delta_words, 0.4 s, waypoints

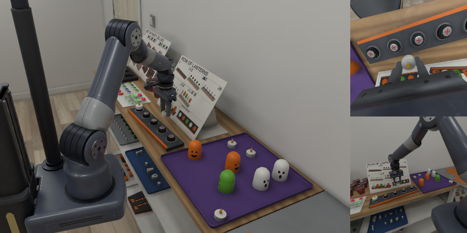R -29 644 1203, 1 100 -1, -53 1 85, 37. Base. Camera 738, 1 48 87, 100 -2 0

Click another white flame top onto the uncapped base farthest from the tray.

R left 69 down 8 away 60 tipleft 1 close 9 B500500500
